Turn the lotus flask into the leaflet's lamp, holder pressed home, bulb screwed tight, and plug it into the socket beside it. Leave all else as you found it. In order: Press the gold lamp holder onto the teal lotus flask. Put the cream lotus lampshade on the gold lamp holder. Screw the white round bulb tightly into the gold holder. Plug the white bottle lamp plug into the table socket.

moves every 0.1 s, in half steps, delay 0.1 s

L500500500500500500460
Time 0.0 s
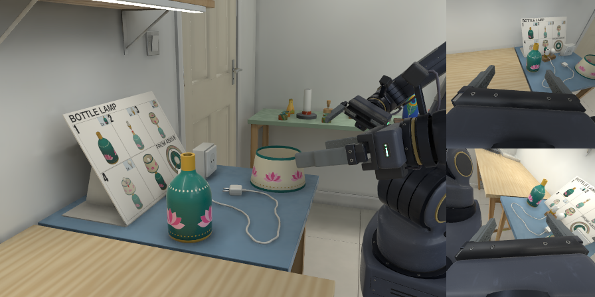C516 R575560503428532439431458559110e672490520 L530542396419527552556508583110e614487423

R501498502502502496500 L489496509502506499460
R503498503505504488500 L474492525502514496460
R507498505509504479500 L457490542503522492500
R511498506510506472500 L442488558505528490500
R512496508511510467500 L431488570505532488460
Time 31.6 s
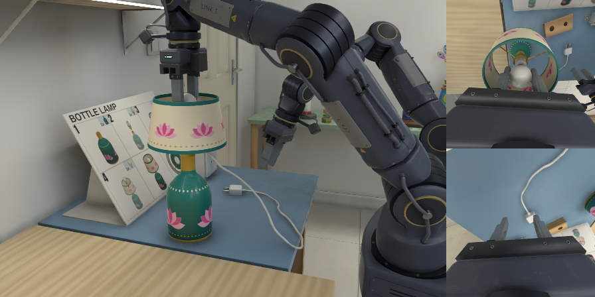C516 R524589518464593502454484413054e609505551 L476538458500600500545500589043e531502407

R455518497515466502500
R456518496514466504500
R460516497513470502500
R469510498510476502500
R479506497508482503500 L503500500500500500513
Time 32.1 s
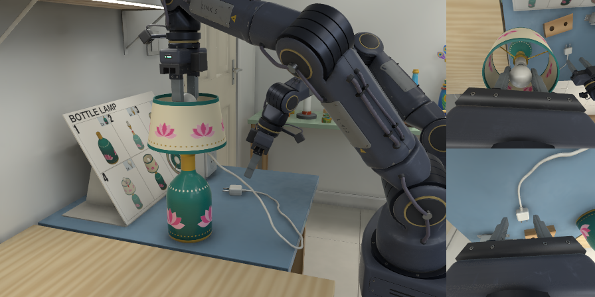C516 R512594517462593503485496401054e598512552 L476538458500600500545500589043e531502407

R490502498
hold
R503500500500500500500
hold
R503498500
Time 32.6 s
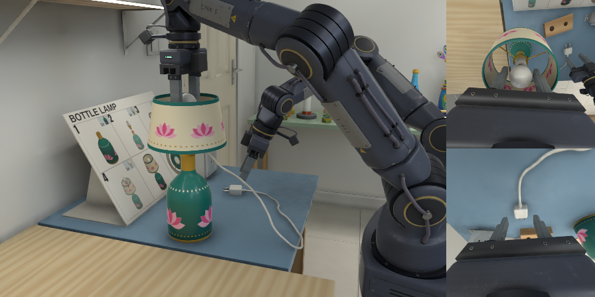C516 R508595516461592503493500400054e595514551 L476538458500600500545500589056e531502407

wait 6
L504498502
hold
hold
hold
L503498500500454500500
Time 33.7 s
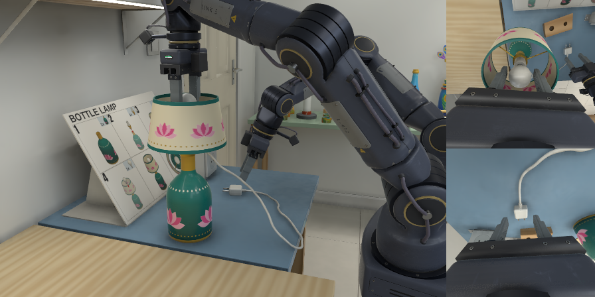C516 R508595516461592503493500400054e595514551 L476538459500600500545500589056e531502407

L503498500500408500500
L502498499500388500500
L503498500500390500500
L503498500498388501500
L503498500498388501500e502496506
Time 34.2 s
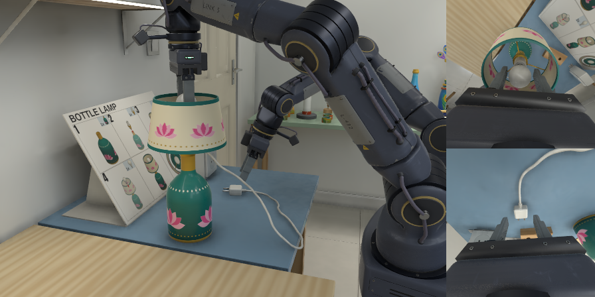C516 R508595516461592503493500400054e595514551 L476538459500600500462500593056e533500409

L503498500500390500500
L502500499500390500500
L503498500500390500500
L503498500500390500500
L503498500500390500500
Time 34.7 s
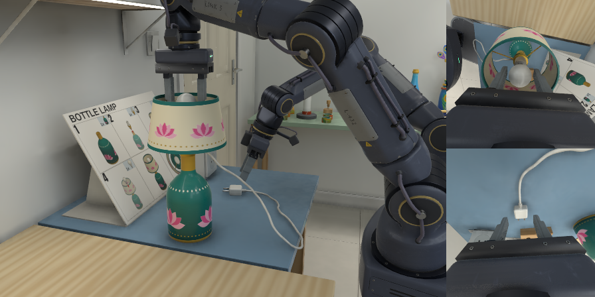C516 R508595516461592503493500400054e595514551 L476538459501600500401501514056e535498411

L503496500500388500500
L503496500498390501500
L503498500498390501500
L503498500500390500500
L503498500501390502500
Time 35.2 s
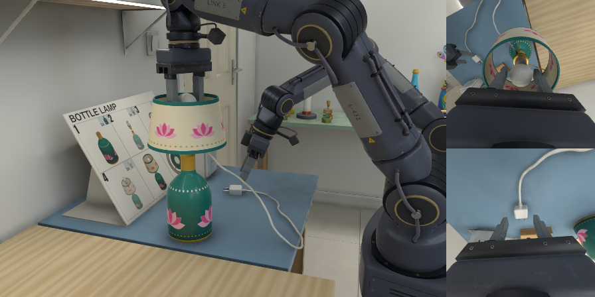C516 R508595516461592503493500400054e595514551 L476538459500600499439500421056e538496413

L502498499500390500500
L504498499500388500500e501500504
L503500500500390500500
L503498500500388500500
L503498500500390500500
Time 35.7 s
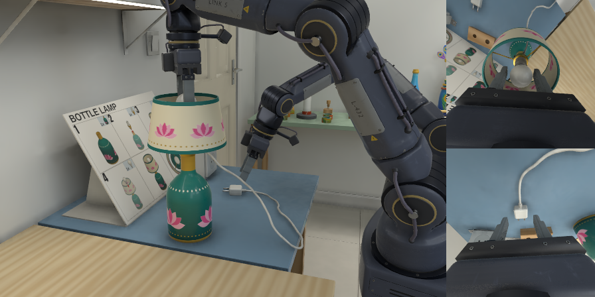C516 R508595516461592503493500400054e595514551 L476538459501600500537500407056e539495415

L503498500500388500500
L502498499498390501500
L503498500498390501500
L503498500501390502500
L503498500501388502500
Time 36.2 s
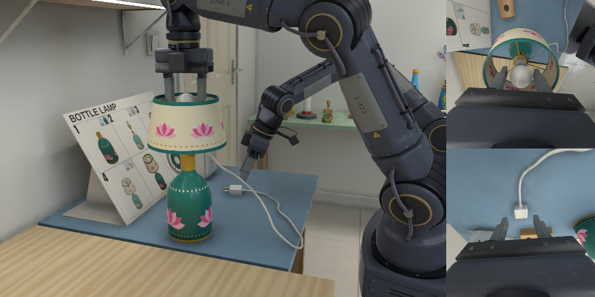C516 R508595516461592503493500400054e595514551 L476538459501600500599499484056e541494418

L503498500500388500500
L503498500500398500500
L502498499500434500500
hold
hold
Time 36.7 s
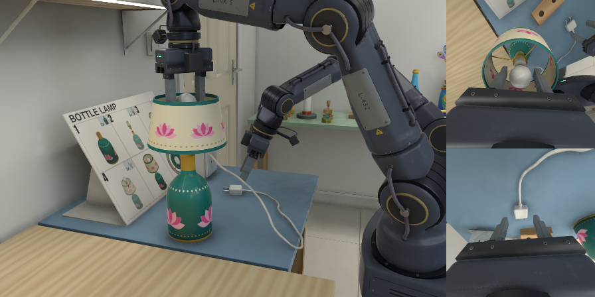C516 R508595516461592503493500400054e595514551 L476538459501600500579499561056e543493420

L503498500498500501460
L503498500498500501460
L503498500500500500460
hold
hold
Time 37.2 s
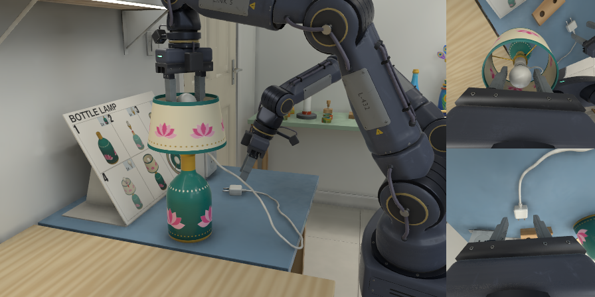C516 R508595516461592503493500400054e595514551 L476538459500600500579500561049e543493420

L504498499500500500460
L504498499500500500490
L503498500500500500490
L503498500500500500490
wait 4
L503498500500546500500
L503498500500594500500
L502500499500610500500e488506486
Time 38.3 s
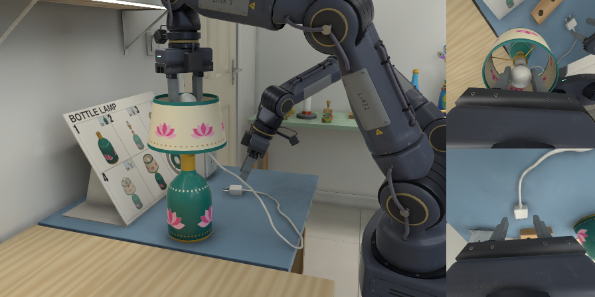C516 R508595516461592503493500400054e595514551 L476538459500600500586500551042e543493420

L502500499500610500500
L502500499501610502500
L502500499501610502500
L500500500501610502500
L500500500501612502500
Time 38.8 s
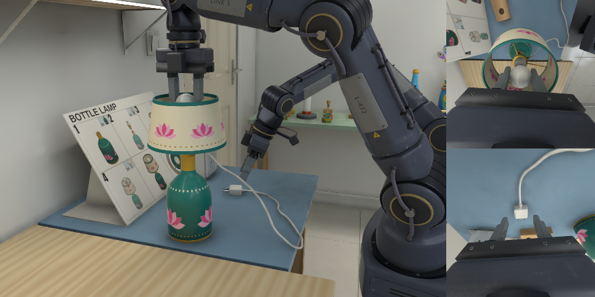C516 R509595516461592503493500400054e595513551 L476538459501600500588499452042e541494416

L501500502501612502500
L501500502501614502500
L501500502501612502500
L500500503501610502500
L500500503503612500500
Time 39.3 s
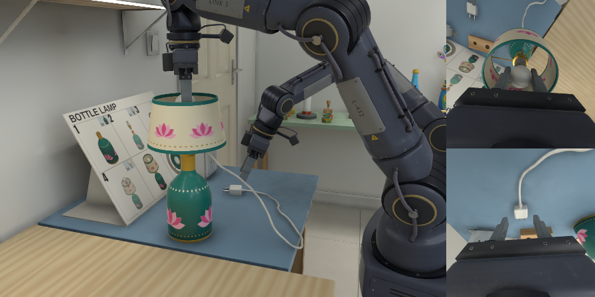C516 R508595516461592503493500400054e595514551 L476538458500600499503499400042e539495414

L503500503502612499500e485510489
L503500503501614502500
L503500503503612500500
L503500503502612499500
L503500503502612499500
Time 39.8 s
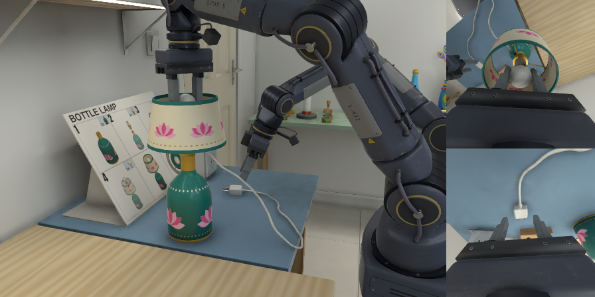C516 R508595516461592503493500400054e595513551 L476538458500600500415500448042e537497412

L503500503502612499500
L505500503500610500500
L505500503500612500500
L504500502502612499500
L504500502502612499500e485514492
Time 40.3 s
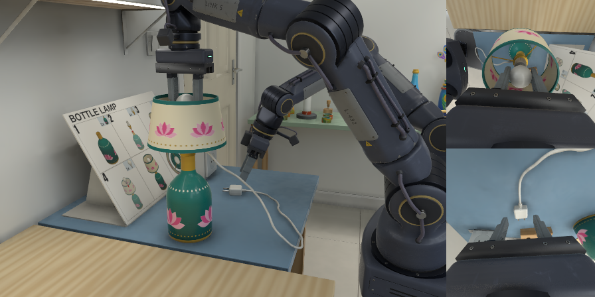C516 R508595516461592503493500400054e595513551 L476538458500600499412500548042e535498410

L504500502502614499500
L504500502500612500500
L504500502500612500500
L503500500502612499500
L503500500502606499513
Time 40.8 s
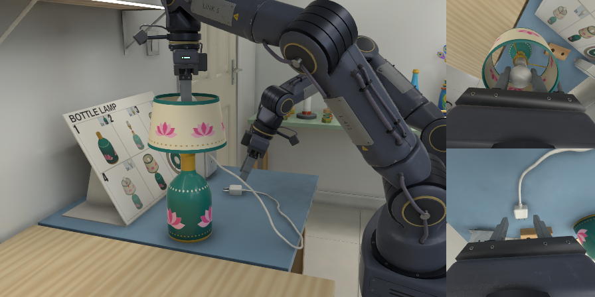C516 R508595516461592503493500400054e595514551 L476539459500600500496500600042e532501408

L503500500500564500500
L503500500500524500500
hold
hold
hold
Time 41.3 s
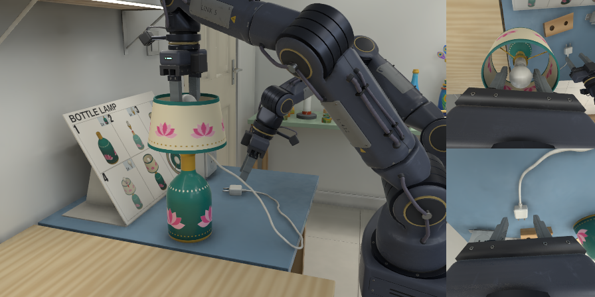C516 R508595516461592503493500400054e595514551 L476539459501600500545500589055e531502407

L503498500500456500500
L503498500500412500500
L503498500498396501500e504496505
L503498500498396501500
L503498500500396500500
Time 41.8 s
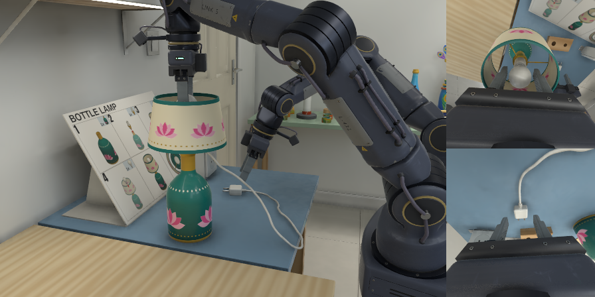C516 R508595516461592503493500400054e595514551 L476539459500600500495500600055e532501408

L503496500501396502500
L503496500501396502500
L504498499500394500500
L503500500499394498500
L503498500500396500500
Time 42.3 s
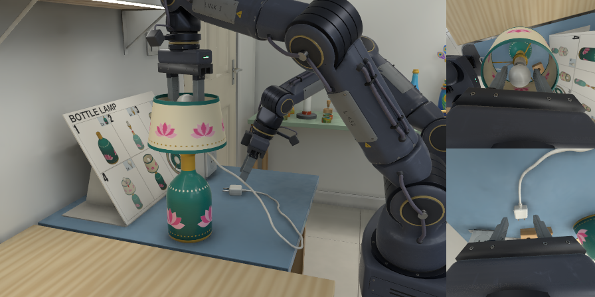C516 R508595516461592503493500400054e595513551 L476539459500600500414500551055e535498410

L503498500498394501500
L503498500500396500500
L503498500500396500500
L502498499500394500500
L503498500500394500500e501500504
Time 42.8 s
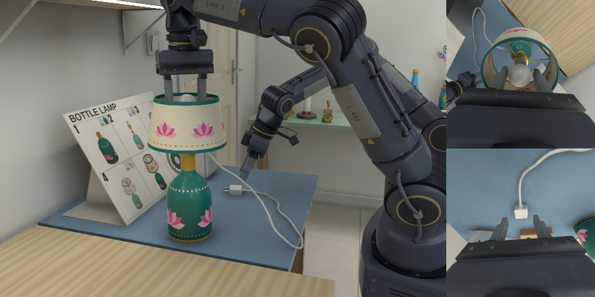C516 R508595516461592503493500400054e595513551 L476539459500600500410500457055e537497412

L503498500500396500500
L503500500500396500500
L503498500500396500500
L503498497500394500500
R500502500 L503498500500396500500
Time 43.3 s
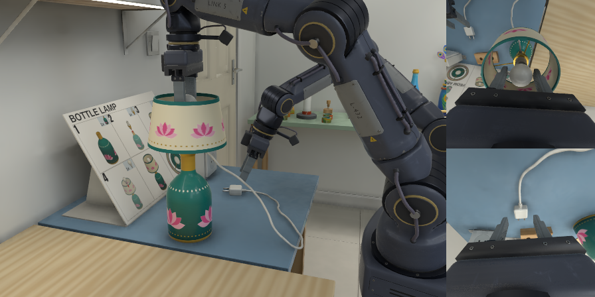C516 R508595516461592503493500400054e595514551 L476539459500600500487500401055e539495414

R494514500 L503498500498394501500
R489530502500502500500 L503498500498394501500
R483542502e472528501 L503498500500396500500
R482546500500502500500e469532501 L503498500501396502500
R484540500e473526500 L503498500501394502500
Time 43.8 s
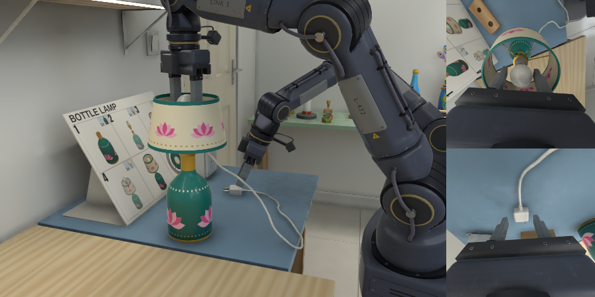C516 R506601517461592503492500400054e591517551 L476539459500600500575499433055e541494416

R490528501e480520499 L503498500500402500500
R496514501 L503498500500438500500
hold
R500498500
R500498500500502500460 L502498499500500500460
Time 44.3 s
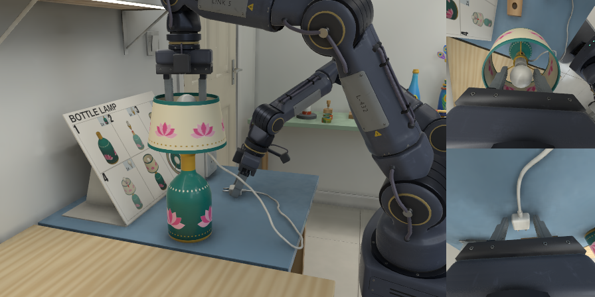C516 R503608517461592503491500400054e587521551 L476539459500600500600500494055e542493418

R502498499500502500460 L502498499500500500460
R503498500501500502460 L503500500500500500460
hold
R503498500500500500460 L503498500
L503498500500500500460
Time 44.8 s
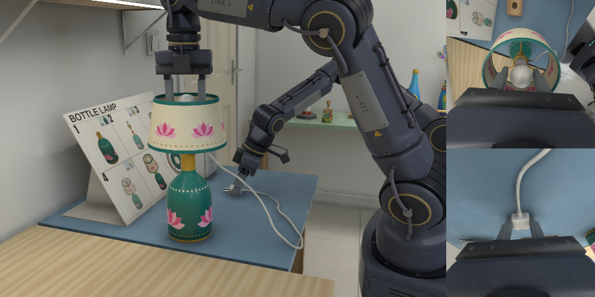C516 R503608517461592504491501400035e587521551 L476539459500600500600500494046e542493418

L503498500500500500490
L503498500500500500490
L503498500500500500490
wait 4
R500480506 L503498500500546500500
R499462517500504500500 L503498500500594500500
R496458544501508502500 L503498500500610500500
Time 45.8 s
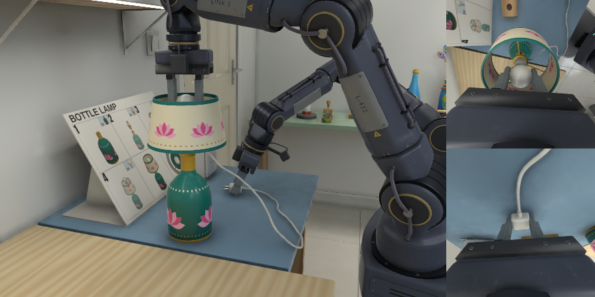C516 R503605518461592504490500400035e588520551 L476539459500600500596499471043e542493417

R492464568503512500500 L503498500500608500500
R498474586503514500500 L503498500501610502500e488508486
R505482591502514499500 L503498500501612502500
R508488588500516500500 L503498500501614502500
R508492573498520501500e518506521 L501498502500612500500
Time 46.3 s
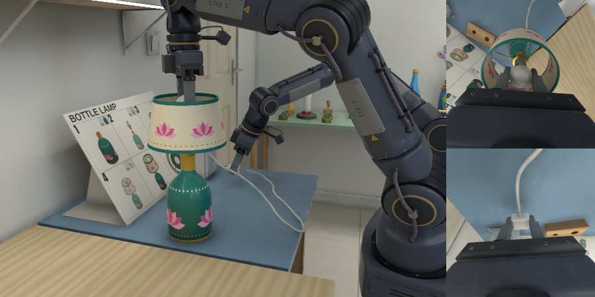C516 R502598538462592510478502402035e594518555 L476539459500600500523500403043e540495414

R507496547498518501500 L501498502500610500500
R502498527498514501500 L501498502503610500500
L503498500503610500500
L503498500503612500500
R503498500 L503498500500612500500
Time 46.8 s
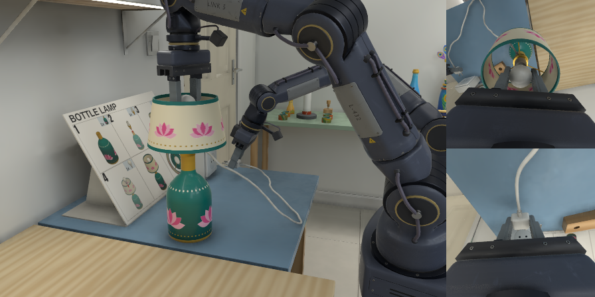C516 R502597547463592513467500406035e597519558 L476539458500600500428500430043e538496413

L503498500500612500500
L503498500500612500500
L503498500500612500500
L503498500500614500500e485512489
L503498500502614499500
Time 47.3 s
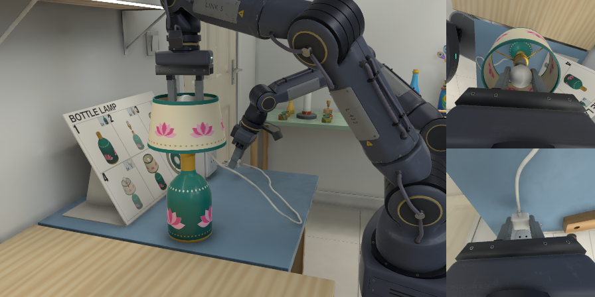C516 R502597547463592513467500406035e597519558 L476539459500600499404500527043e536498411

L503498500502610499500
L503500500501606502500
L503504500501582502500
L501508502500556500500
L501514502500542500500
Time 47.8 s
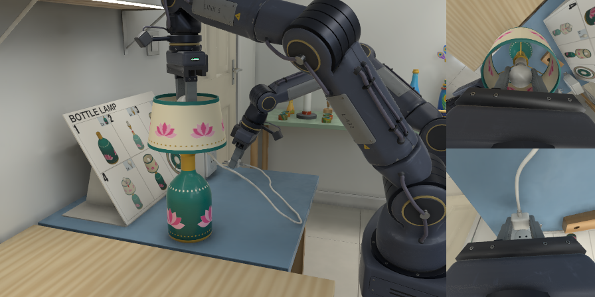C516 R503597547463592513467500406035e597519558 L476539458500600500461500592043e534500408

L501518502502540499500
L501520502502540499500
L501520502502540499500
L501520502502540499500
L501520502502540499500
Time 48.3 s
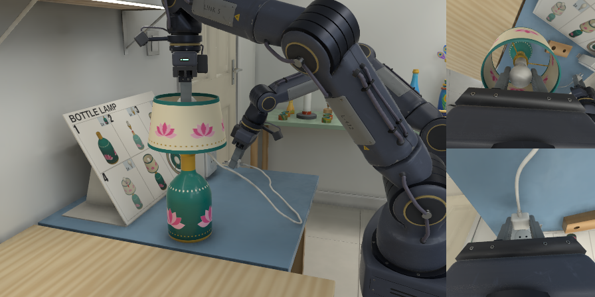C516 R503597547463592513467500406035e597519558 L476539458500600500497500600043e533500408

L501520502502540499500
L501520502502538499500
L501520502500524497500
hold
hold
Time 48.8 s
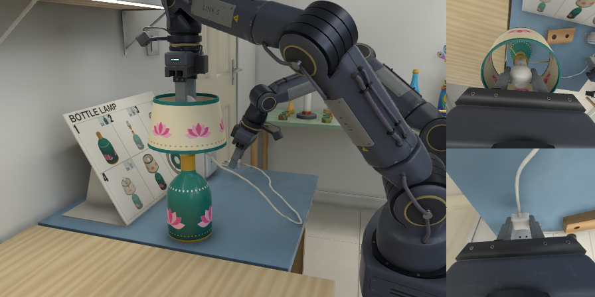C516 R503597547463592513467500406035e597519558 L476539458500600500525500597043e532501407

L501508502502502499500
L501500502502502499523
L504498502
L504498502
hold
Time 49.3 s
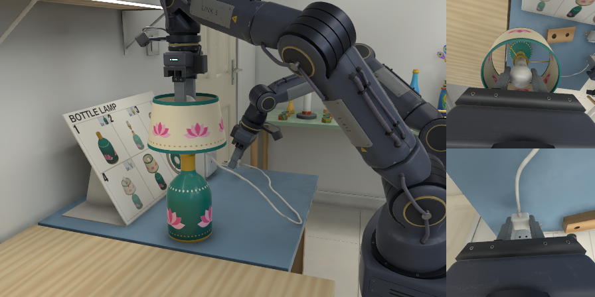C516 R502597547463592513467500406035e597519558 L476539458500600500525500597043e532501407

hold
L502498499500500500500
hold
hold
hold
R484498506 L503478500
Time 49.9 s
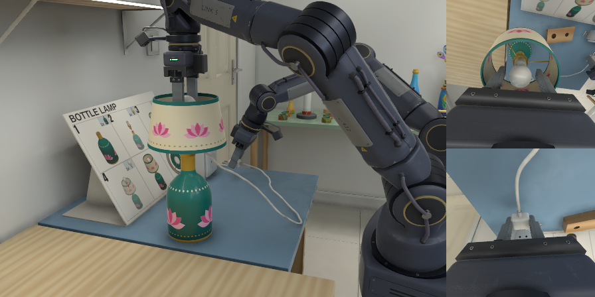C516 R502597547463592513467500406035e597519558 L476539459500600500526500597066e532501407

R467498510 L506454500
R464500510 L513436497500500503500
R467498510 L526428490501500507500
R474498510 L552442481505500514500
R478498508 L577466473509500519500
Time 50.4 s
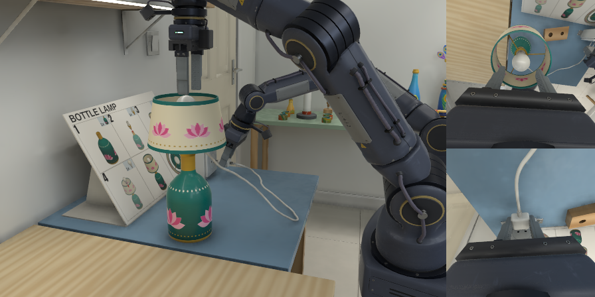C516 R494597550463592513467500406035e591523557 L480525457497600501526500597066e534499409

R477496507 L590480467508500522500
R475498508 L589486468508500522500
R474500510 L583490473507500520500
R474500510500500503500 L574490475506500519500
R475500511 L554494482506500513500e615488504
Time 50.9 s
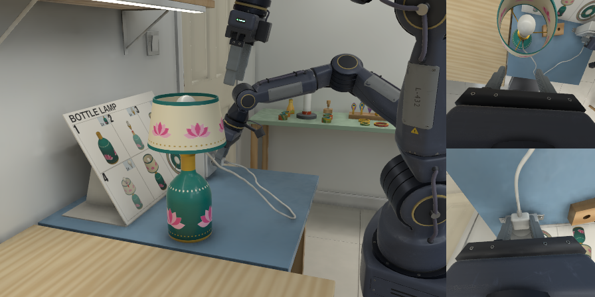C516 R490597551465593513467500406035e587527555 L503521449476597508526498597066e569487396

R484500506 L536496487505500509500
R495500504 L520498493
R507500499
R509498498 L499498498500500500500
hold
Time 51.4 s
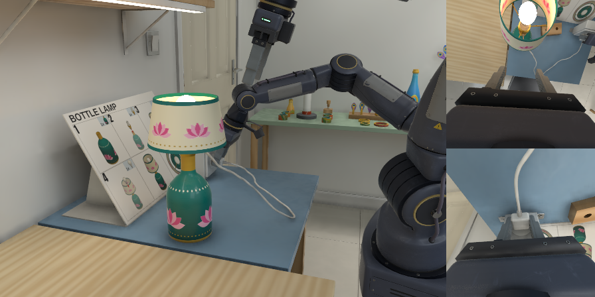C516 R489597551463592513467500406035e587527555 L509520447471595511526497597066e588485396

hold
hold
hold
hold
L504500499
hold
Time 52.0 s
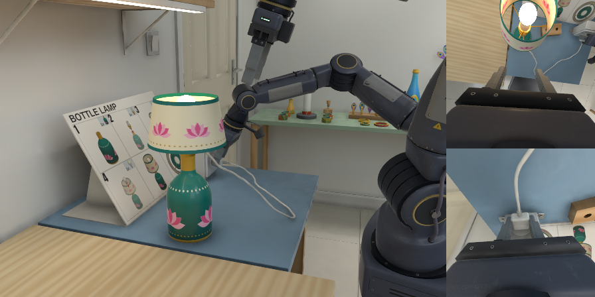C516 R489597551463592513467500406035e587526555 L509520447470595511526497597066e588485396

L504498499
L504498499
hold
hold
R509498498500500500519
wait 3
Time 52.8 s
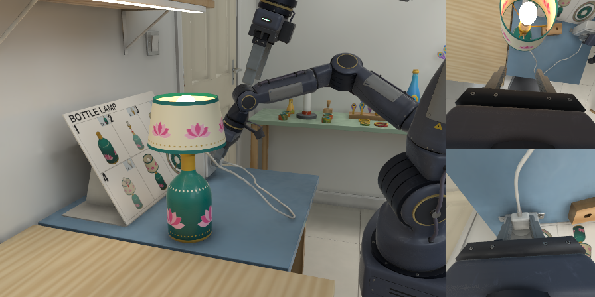C516 R490597551463592513467500405042e587526555 L509520447470595511526497596066e589485396

R503498500
hold
hold
hold
R510474496
R522450492e521478503
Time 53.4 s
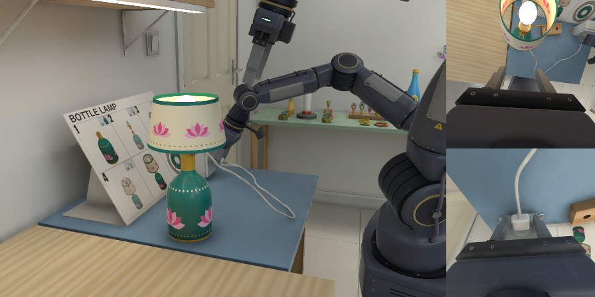C516 R490597551463592513467500406054e588526555 L509520447470595511526497596066e588485396

R534424487
R541414486
R548402479
R551402477
R550408478e545458490
